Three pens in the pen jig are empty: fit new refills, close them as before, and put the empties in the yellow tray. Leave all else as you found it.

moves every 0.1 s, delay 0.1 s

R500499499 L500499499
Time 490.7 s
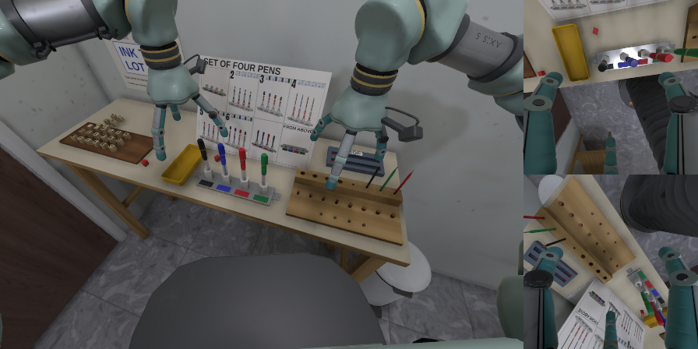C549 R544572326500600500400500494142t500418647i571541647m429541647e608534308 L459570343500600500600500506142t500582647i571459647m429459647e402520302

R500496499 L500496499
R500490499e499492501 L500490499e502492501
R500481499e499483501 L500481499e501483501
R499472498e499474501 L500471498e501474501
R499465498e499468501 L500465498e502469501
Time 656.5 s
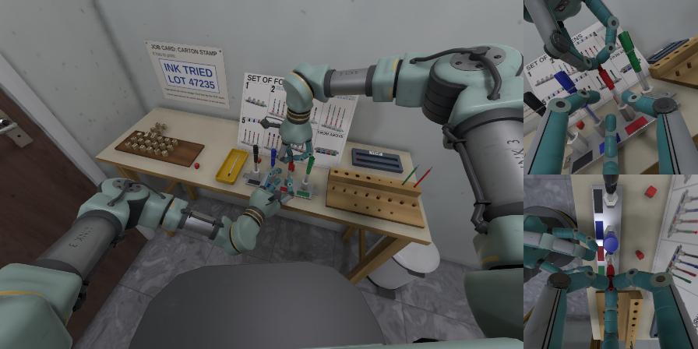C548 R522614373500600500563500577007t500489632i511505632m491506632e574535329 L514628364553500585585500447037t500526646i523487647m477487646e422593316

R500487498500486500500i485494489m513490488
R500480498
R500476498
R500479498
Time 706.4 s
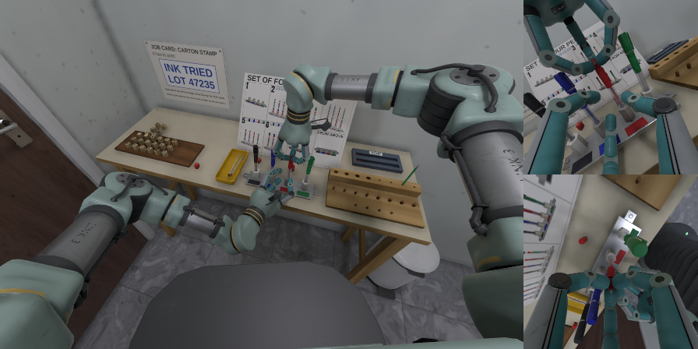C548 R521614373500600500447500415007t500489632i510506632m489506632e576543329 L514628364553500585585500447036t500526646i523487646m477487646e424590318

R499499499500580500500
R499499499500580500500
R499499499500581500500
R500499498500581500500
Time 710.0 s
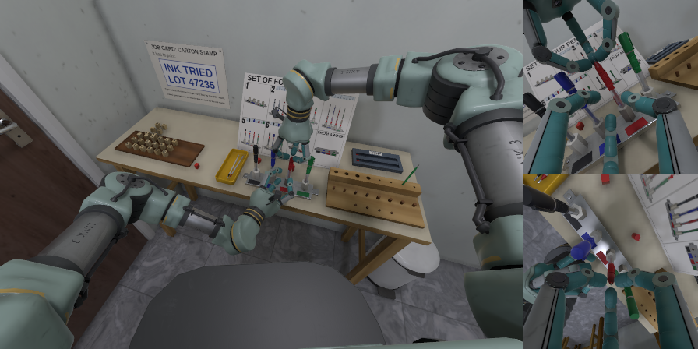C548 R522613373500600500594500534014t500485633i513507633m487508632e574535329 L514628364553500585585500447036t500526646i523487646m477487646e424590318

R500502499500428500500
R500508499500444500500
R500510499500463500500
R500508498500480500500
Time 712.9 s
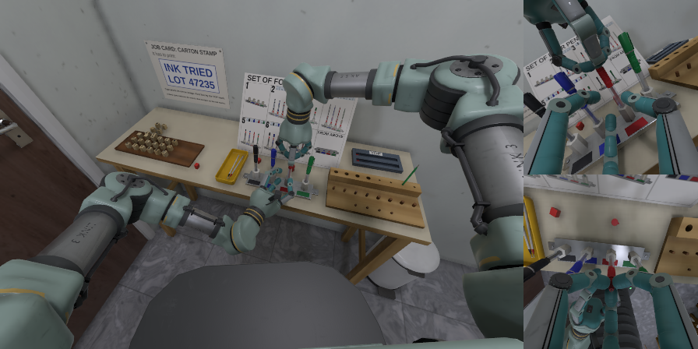C548 R521614373500600500560500420006t500490632i510506632m490506632e575539329 L514628364553500585585500447036t500526646i523487646m477487646e424590318

R500498499500580500500
R500498498500579500500
R500498498500573500500
R499498498500565500500
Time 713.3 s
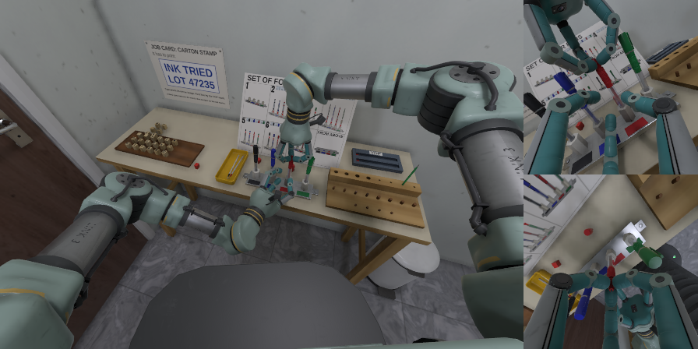C548 R522614373500600500478500402006t500490632i510506632m490506632e576542329 L514628364553500585585500447036t500526646i523487646m477487646e424590318

R499498498500555500500
R499498499500547500500
R499499499500542500500
R500499499500540500500
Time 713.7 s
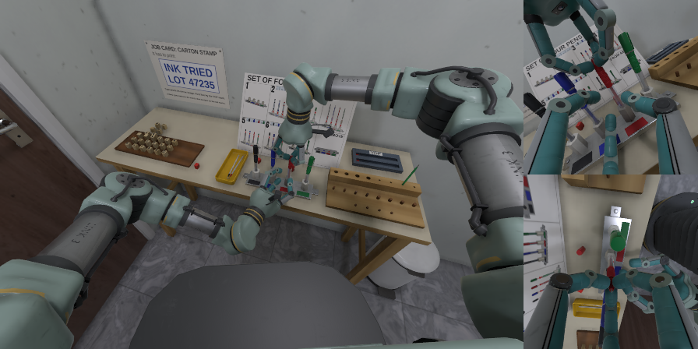C548 R521614373500600500427500432006t500490632i510506632m490506632e576543329 L514628364553500585585500447036t500526646i523487646m477487646e424590318

R500499498500539500500
R500499498500539500500
R499499498500538500500
R499499499500538500500
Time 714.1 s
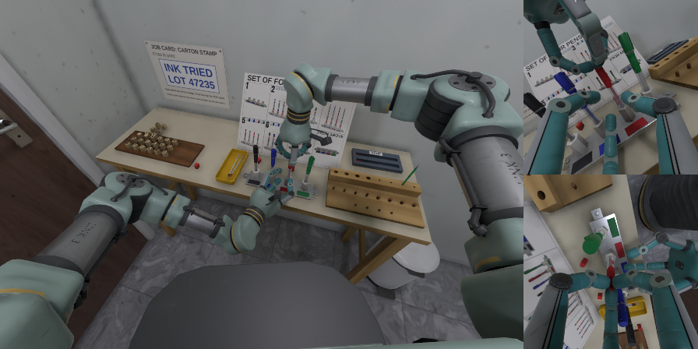C548 R522614373500600500405500468006t500490632i510506632m490506632e577545329 L514628364553500585585500447036t500526646i523487646m477487646e424590318

R499499499500538500500
R499499499500539500500
R499499499500539500500
R499499498500538500500
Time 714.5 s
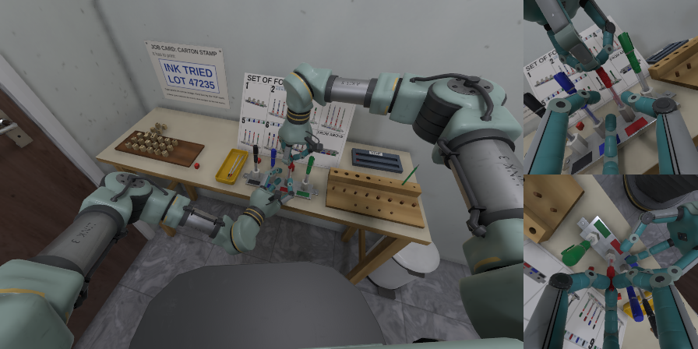C548 R521614373500600500400500509007t500490632i511505632m491507632e577547329 L514628364553500585585500447036t500526646i523487646m477487646e424590318

R499499498500531500500
R500499499500493500500
Ri476490478m518486481
hold
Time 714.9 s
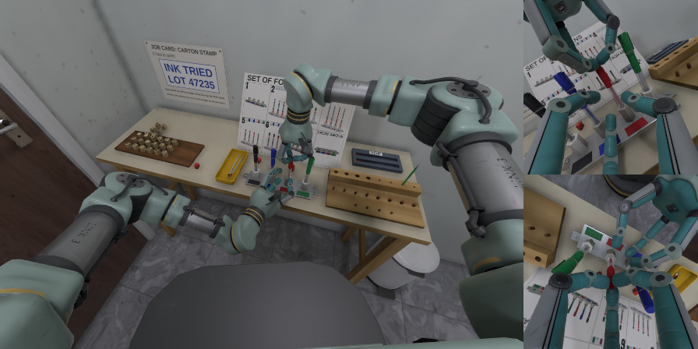C548 R521614373500600500404500529007t500490632i512504632m492507632e577547329 L514628364553500585585500447036t500526646i523487646m477487646e424590318

hold
hold
R499499498500487500500
R499499498500476500500
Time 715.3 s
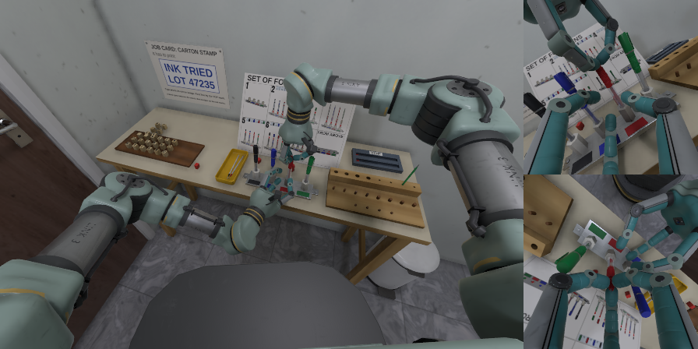C548 R522614373500600500402500518007t500490632i511505632m491507632e577547330 L514628364553500585585500447036t500526646i523487646m477487646e424590318

R499502498500473500500
R499505499501478500500t500512491i482492485m516489486
R499505499500487500500t500504497i494497496m507497496
Rt500499500i502500500m501501500
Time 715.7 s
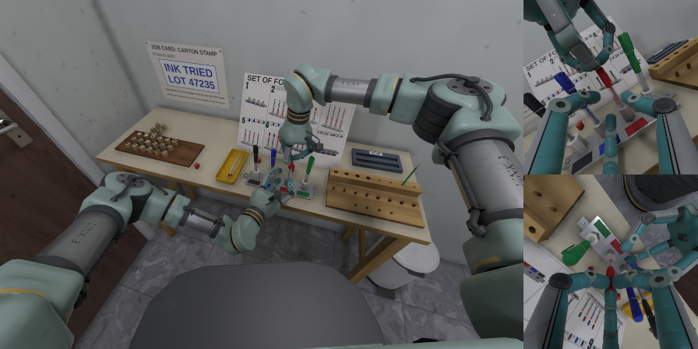C548 R521615373500600500400500493006t500490632i509506632m490506632e577547330 L514628364553500585585500447036t500526646i523487646m477487646e424590318

R500501499t500498500i503501500m499502500
Rt500497500i503501500m497502500
Ri502501500
Rt500498500
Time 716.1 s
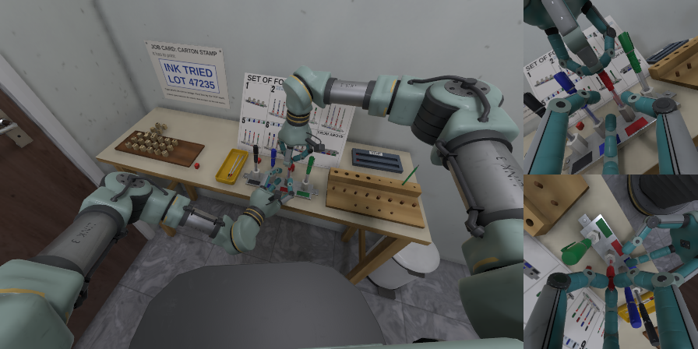C548 R521616373500600499401500489012t500487633i513506632m488508632e577547329 L514628364553500585585500447036t500526646i523487646m477487646e424590318

hold
R499496499t500499500
R499486499
R500476501501498500500t500496500i503502500m496501500
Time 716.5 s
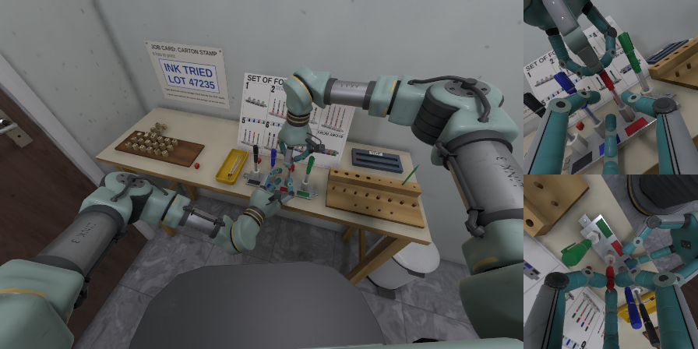C548 R521616373500600499401500489014t500485633i513507633m487508632e577546330 L514628364553500585585500447036t500526646i523487646m477487646e424590318

R504478513501490500500i503503500
R508489527501479500500
R512511539500469499500i501501500
R513530545500463499500t500499500
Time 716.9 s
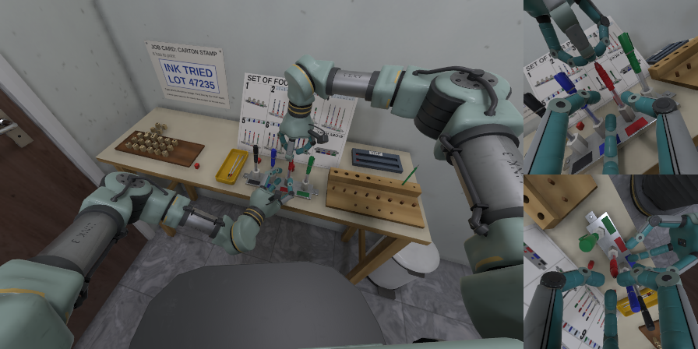C548 R523611378500600500403500477021t500482633i516509633m484509632e574544330 L514628364553499585585500447036t500526646i523487646m477487646e424590318

R512547538500460499500
R509556528501461500500
R505553515501470500500
R503545506
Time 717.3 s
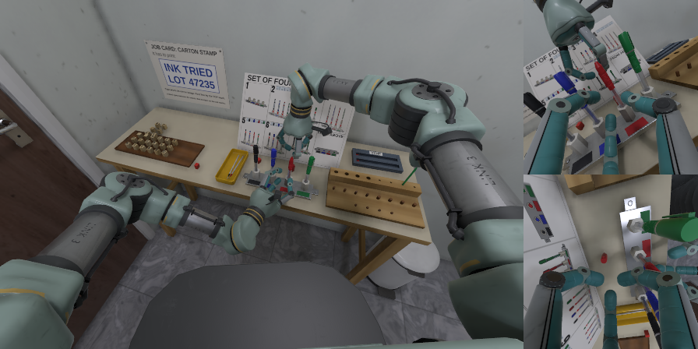C548 R526625389500600499420499440022t500481633i516509633m484509632e565554332 L514628364553500585585499447036t500526646i523487646m477487646e424590318

R501528501501492500500
R501515499501497500500
hold
hold
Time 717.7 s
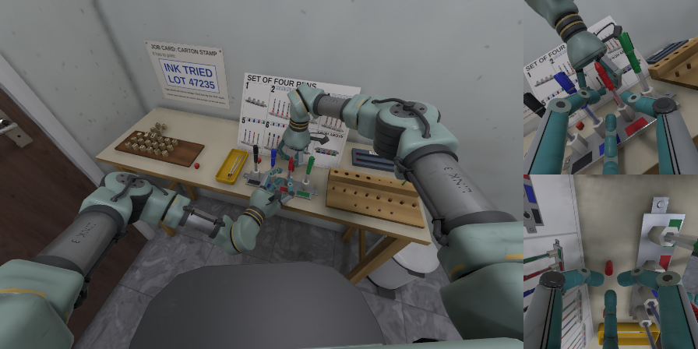C548 R527635391500600500427500431022t500481633i516509633m484509632e564558332 L514628364553500585585500447036t500526646i523487646m477487646e424590318

hold
hold
R500498498
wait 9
R501508499
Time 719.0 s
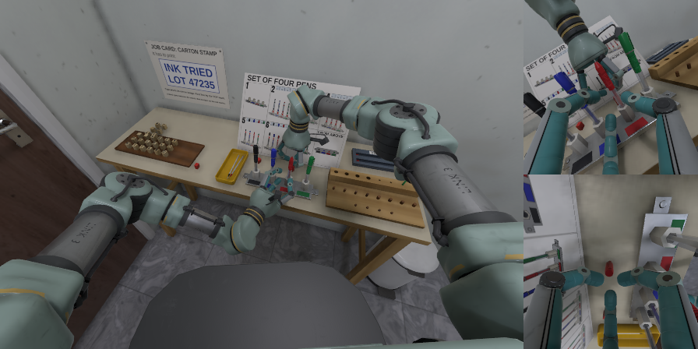C548 R527635391500600500427500431022t500481633i516509633m484509632e564558332 L514628364553500585585500447036t500526646i523487646m477487646e424590318

R501518500
R500524500
R500523500
R500515499
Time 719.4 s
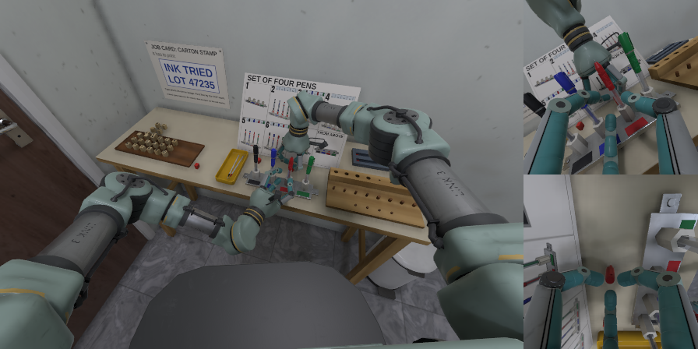C548 R527641391500600500427500431022t500481633i516509633m484509632e562563332 L514628364553500585585500447036t500526646i523487646m477487646e424590318

R500508498
hold
hold
R500499498
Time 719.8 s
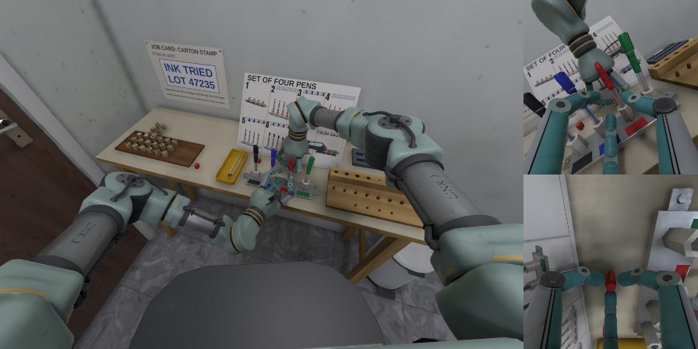C548 R527643391500600500427500431022t500481633i516509633m484509632e561564332 L514628364553500585585500447036t500526646i523487646m477487646e424590318

Rt500505500i496497500m504498500
hold
Rt500505500i495498500m504498500
Rt500504500i495498500m504498500
Rt500499500i499500500m502499500
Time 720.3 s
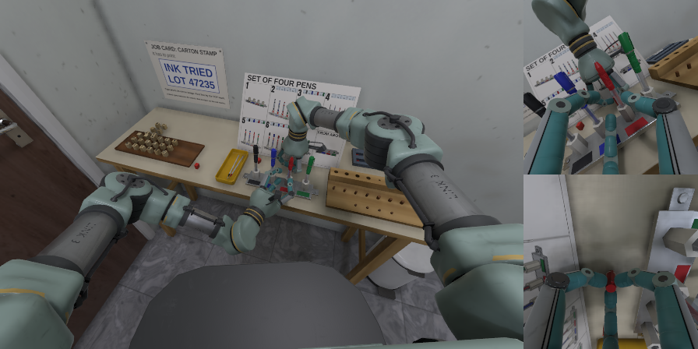C548 R527644391500600500427500431012t500486633i512507633m487507633e561564332 L514628364553500585585500447036t500526646i523487646m477487646e424590318

Rt500504497i494496495m506497496
Rt500509493i488492489m512493490
Rt500513491i483490485m517491486
Ri484491487m516491487
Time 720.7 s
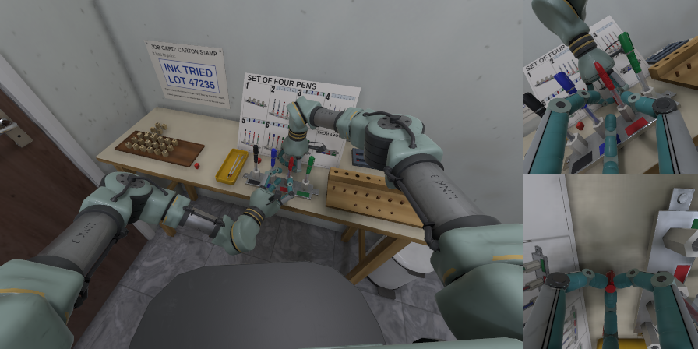C548 R527644391500600500427500431010t500487632i511506632m489506632e561564332 L514628364553500585585500447036t500526646i523487646m477487646e424590318

Rt500511492
Rt500509493i486492489m514492489
Rt500507495i489493492m511494492
hold
hold
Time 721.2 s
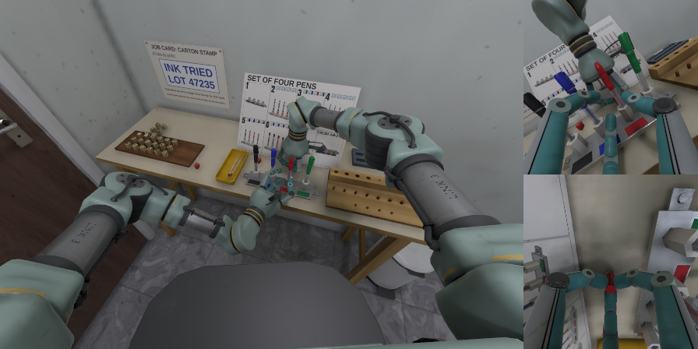C548 R527644391500600500427500431010t500487631i511506632m489506632e561564332 L514628364553500585585500447036t500526646i523487646m477487646e424590318

R500482498
R500464498
R500443497
R499430494
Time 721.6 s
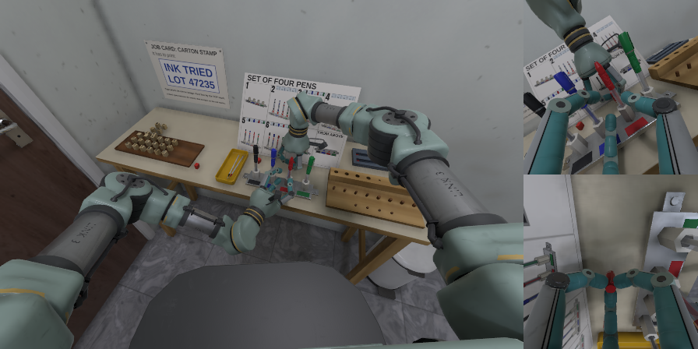C548 R527636391500600500427500431010t500487631i511506632m489506632e563559332 L514628364553500585585500447036t500526646i523487646m477487646e424590318

R496424487
R494423478
R490429465t500508495i488493491m512493491
R488439455t500509494i487492490m513493490
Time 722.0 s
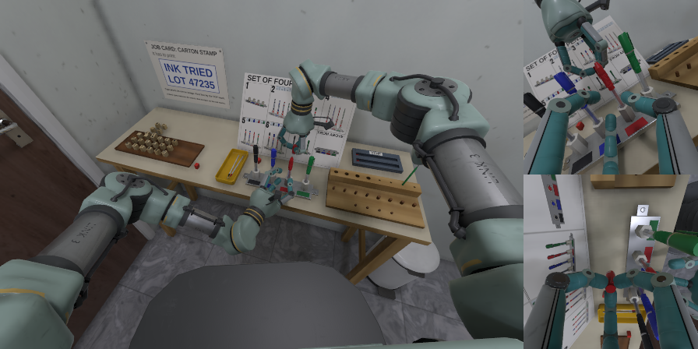C548 R526612386500600501427500431010t500487632i511506632m489506632e570543331 L514628364553499585585500447036t500526646i523487646m477487646e424590318

R488460453t500511493i485491488m515492488
R490483459t500511492i485491487m515491487
R493502472
R496513485
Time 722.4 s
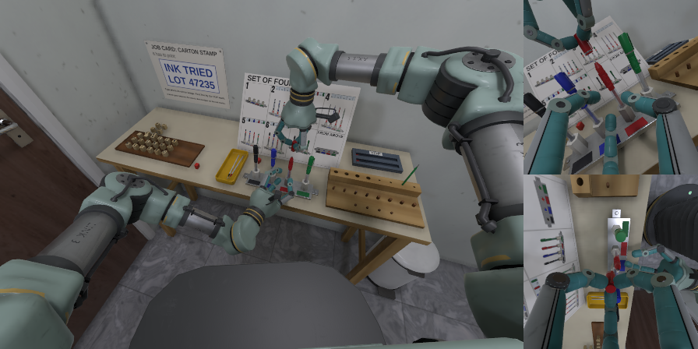C548 R522604374500600501427501431010t500487631i511506632m489506631e576537329 L514628364553499585585500447036t500526646i523487646m477487646e424590318

R498517494t500509493i487491489m514492489
R499516497t500507495i490493492m511494492
R499511498
hold
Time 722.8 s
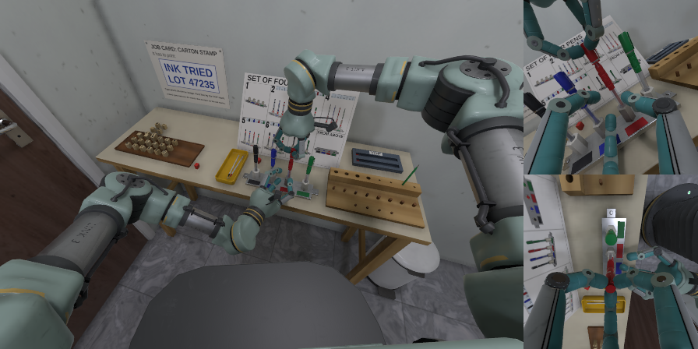C548 R522609372500600500427500431010t500487631i511506632m489506632e577540329 L514628364553500585585500447036t500526646i523487646m477487646e424590318

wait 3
R500499499
hold
R500499499
R500500499
hold
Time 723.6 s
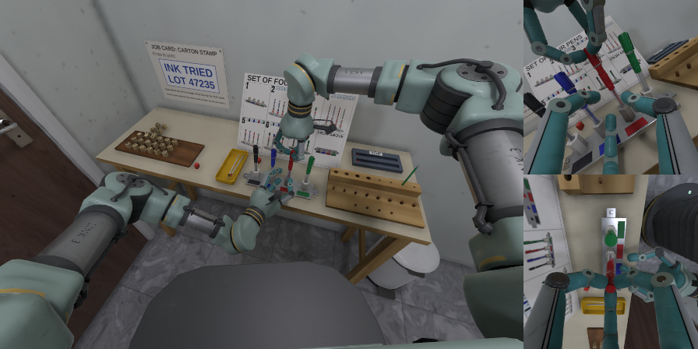C548 R522610373500600500427500431010t500487631i511506632m489506632e577540329 L514628364553500585585500447036t500526646i523487646m477487646e424590318

hold
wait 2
R500501499
R500503499
R500506499
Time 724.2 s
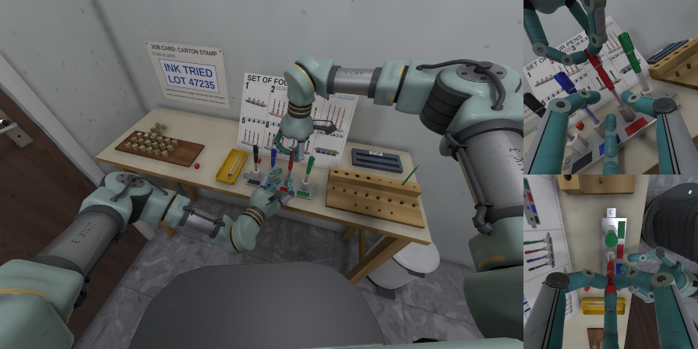C548 R522610373500600500427500431010t500487631i511506632m489506632e577541329 L514628364553500585585500447036t500526646i523487646m477487646e424590318

R499507499
R499507499
R499507499
Rt500509494i488492491m512493490
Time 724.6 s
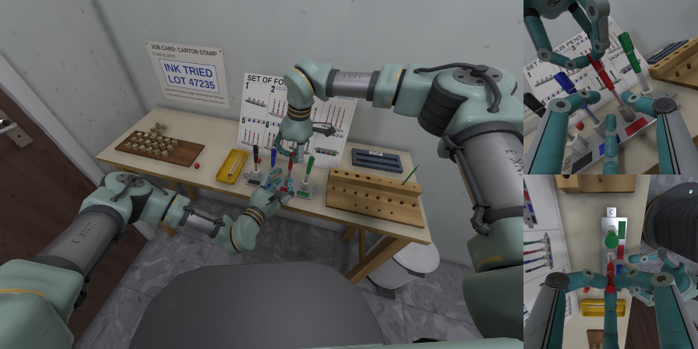C548 R522612373500600500427500431010t500487631i511506631m489506631e576542329 L514628364553500585585500447036t500526646i523487646m477487646e424590318

Rt500510494i487491490m514492489
R501502499t500511493i485490489m515491488
R501498499
hold
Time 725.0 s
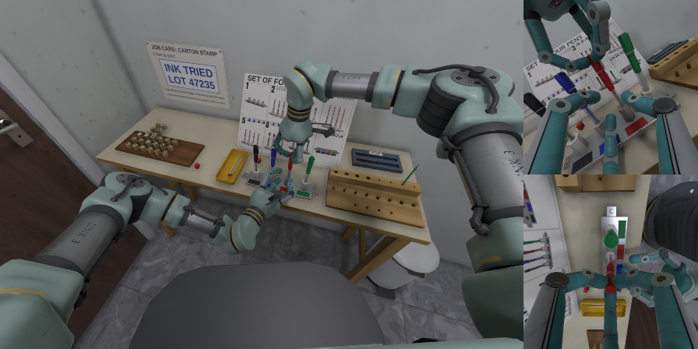C548 R522612373500600500427500431010t500487631i511506631m489506631e576542330 L514628364553499585585500447036t500526646i523487646m477487646e424590318

hold
R500498498
hold
hold
R500498499
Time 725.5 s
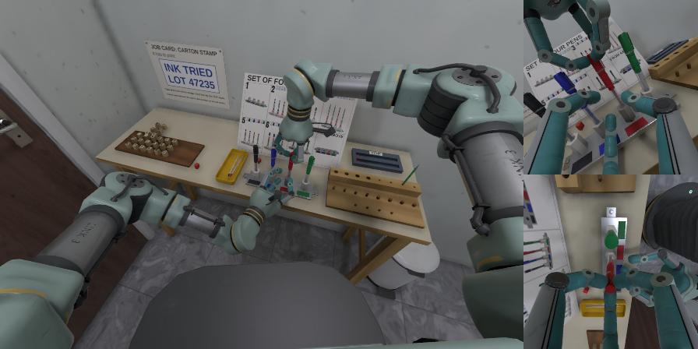C548 R522612373500600500427500431010t500487632i511506632m489506631e577542329 L514628364553500585585500447036t500526646i523487646m477487646e424590318

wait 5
Rt500506496i492495494m508496494
R499498499t500500499i499500500m501500500
Rt500498500i501501500m499501500
Rt500497500i502501500m498501500
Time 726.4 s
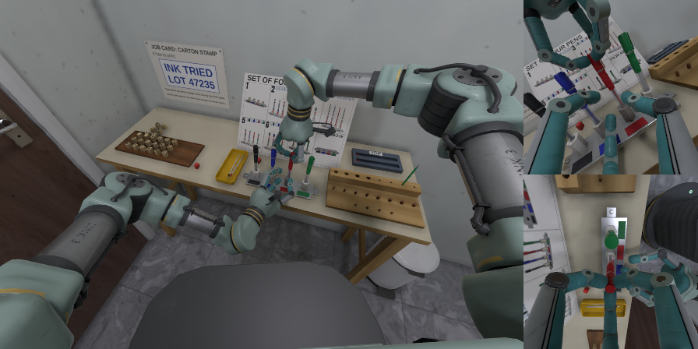C548 R522612373500600500427500431011t500486632i512506632m488506632e577542329 L514628364553500585585500447036t500526646i523487646m477487646e424590318

Rt500496500i503502500m497502500
hold
Rt500499500i503502500
Rm499501500
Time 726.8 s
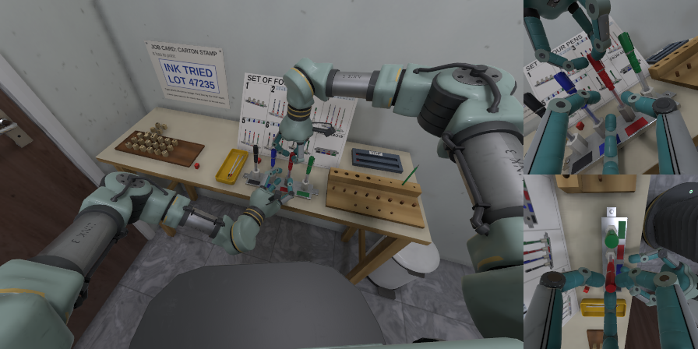C548 R522612373500600500427500431019t500482632i514508632m485508632e576542329 L514628364553500585585500447036t500526646i523487646m477487646e424590318

R500491498t500500501m499501500 L509498496
R500479498t500499501 L525498490
R510469496 L542498491
R527467491 L552498501
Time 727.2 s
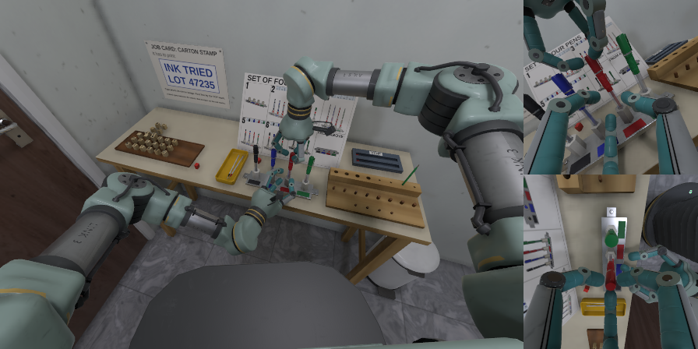C548 R522609373500600500428500431021t500481633i516509632m484509632e577539329 L518628363553500585585500447036t500526646i523487646m477487646e429592318

R539479487 L549498513
R543500486500501500500m500501501 L538498521
R533518489 L524498520
R519527493 L512498513
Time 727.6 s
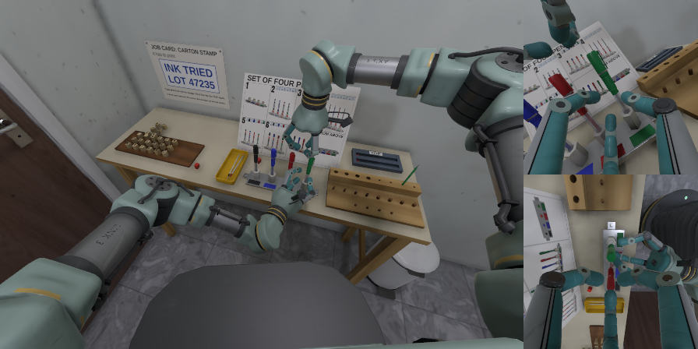C548 R533604370500600501427500431022t500481633i516509632m484509632e588537324 L533628366553499585585500447036t500526646i523487646m477487646e441593319

R507524496
hold
R500506498
hold
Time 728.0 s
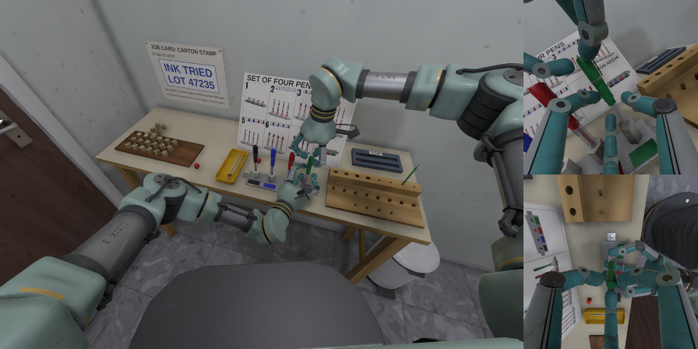C548 R535611368500600500427500432022t500481633i516509632m484510633e589541324 L534628369553500585585500447036t500526646i523487646m477487646e442592319

hold
hold
hold
hold
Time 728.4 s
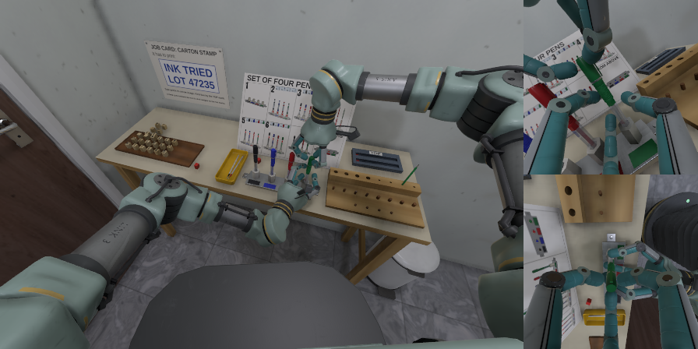C548 R536611369500600500427500432022t500481633i516509632m484510633e590541324 L535628369553500585585500447036t500526646i523487646m477487646e443592319

hold
R498499498 L498499498
hold
hold
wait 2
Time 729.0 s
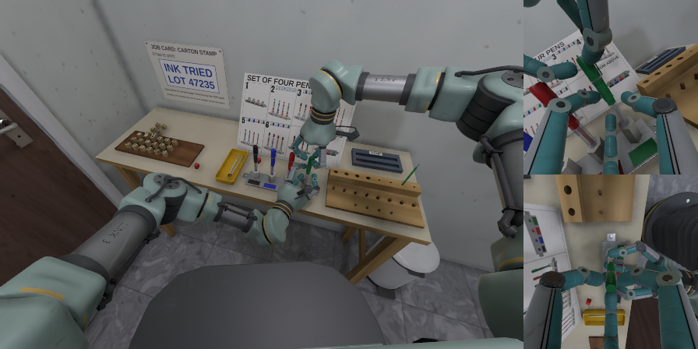C548 R536612368500600500427500432022t500481633i516509632m484510633e590541324 L534628369553500585585500447036t500526646i523487646m477487646e442592319

Rt500505500i496498501m505497500 Lt500496500i496502500m504502500
hold
Rt500505500i496498500m505497500 Lt500496500i496502500m504502500
Rt500504500i495497500m505497500 Lt500496500i496502500m504502500
Rt500501498i496498497m503498497 Lt500496500i496502500m504502500
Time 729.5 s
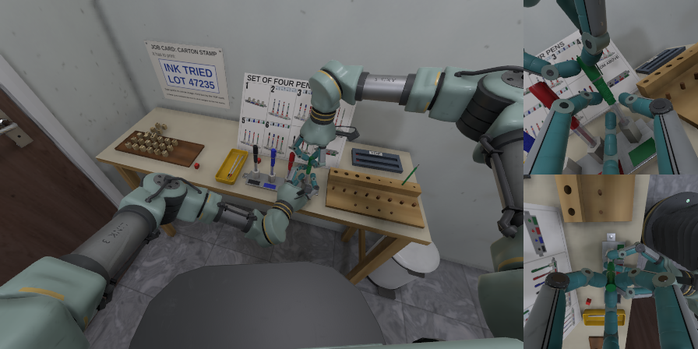C548 R536612368500600500427500432013t500486633i513507634m488507634e590541324 L534628369553500585585500447026t500521646i518489647m482489646e442592319

Rt500506495i490495492m509494492 Lt500496500i496503500m504502500
Rt500510492i486492487m514491487 Lt500496500i496503500m504502500
Rt500511492i485492488m515492487 Lt500498500i496503500m504502500
Rt500510493i486492489m515492488 Lt500501500i495503500m504503500
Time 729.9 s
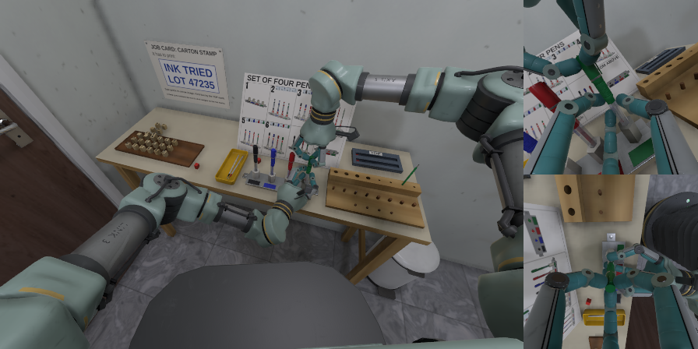C548 R536612368500600500427500432010t500486631i511507632m489506632e590541324 L534628369553500585585500447018t500517647i514492647m486491647e442592319

Li495503500m504503500
Li494503500m505503500
R499498499i487491489 Li494504499m505503500
Li494504499m505504499
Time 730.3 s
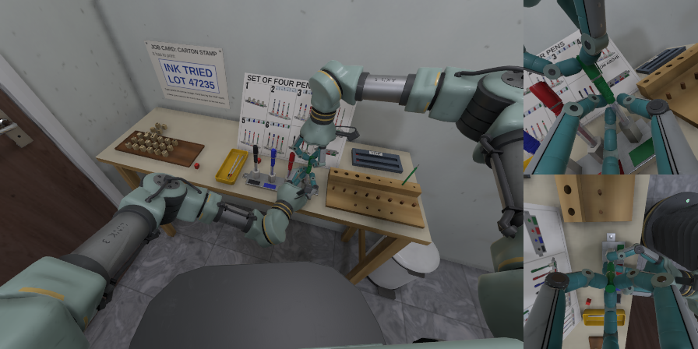C548 R536612368500600500427500432010t500486631i511507632m489506632e590541324 L534628369553500585585500447013t500519647i509494648m490493648e442592319

Li494504499m506504499
Lt500499499i497503498m503502498
Lt500491497i489508492m511507493
Lt500484493i481512485m519512486
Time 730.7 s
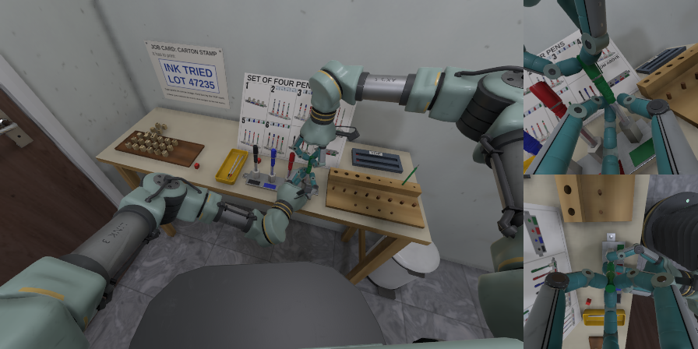C548 R536612368500600500427500432010t500486631i511507632m489506632e590541324 L534628369553500585585500447008t500518646i507495647m493495647e442592319

Lt500481490i476515480m523515481
hold
Lt500482491
R499496499 Lt500482491i477514482m522514483
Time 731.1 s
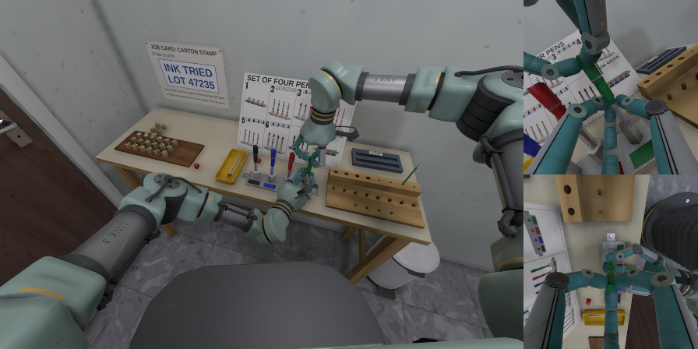C548 R536612368500600500427500432010t500487631i512506632m490507632e590541324 L534628369553500585585500447004t500516646i505496646m494496645e442592319

R499492499
R499488499
R499484499
R499480499
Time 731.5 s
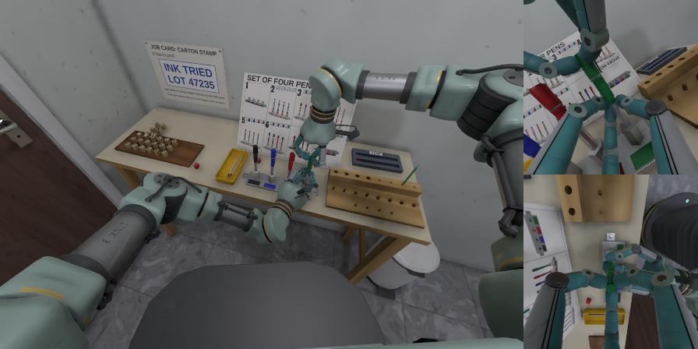C548 R535609368500600500427500432010t500487631i512505632m490507632e590539324 L534627369553499585585500447003t500516646i505497646m495497645e442592319

R499476499
R499478498
R499484498i484493489m513490489
R499491498
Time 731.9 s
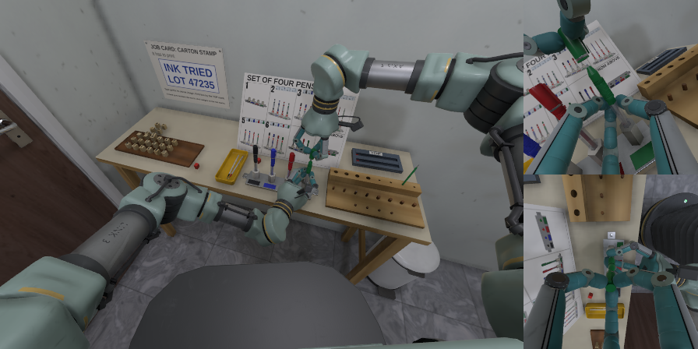C548 R535603368500600500427500432010t500487631i512505632m490507632e590536323 L534627369553499585585500447003t500516646i505497646m495497645e442592319

R499496498
hold
hold
L499498499500500500500
hold
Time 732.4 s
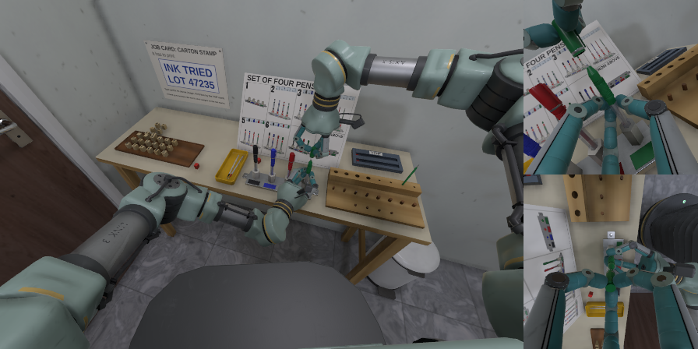C548 R536602368500600500427500432010t500486631i512505632m490507632e590535323 L534627369553499585585500447003t500516646i505497646m495497645e442592319

hold
hold
Ri485494489m513489489 L499498499
Li478513483
hold
